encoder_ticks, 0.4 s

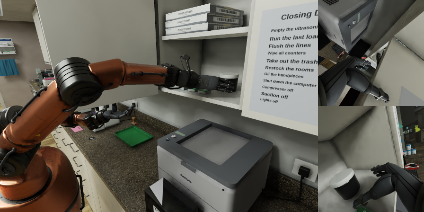R joints 33 33 34 72 65 -36 -18, 697 -450 568, 94 7 -34, 8 -100 1, 81, tips 13 -10 103, 18 89 104, 3 90 105, -11 90 102. L joints 38 100 75 127 -38 -33 98, 436 -134 491, 24 -43 87, -49 72 49, 81, tips 13 10 103, 17 -89 104, 4 -90 105, -10 -90 102. Torso joints 362. Camera 92 -804 717, 60 73 -33, 76 -65 -4
2428,2426,2431,2862,2791,1638,1840,81,13,-10,103,18,89,104,3,90,105,-11,90,102,2480,3187,2898,3495,1616,1671,3159,81,13,10,103,17,-89,104,4,-90,105,-10,-90,102,362

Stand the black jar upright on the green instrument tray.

2410,2443,2431,2830,2818,1628,1808,81,13,-10,103,18,89,104,3,90,105,-11,90,102,2480,3187,2899,3494,1616,1672,3159,81,13,10,103,17,-90,105,4,-89,106,-10,-90,102,362
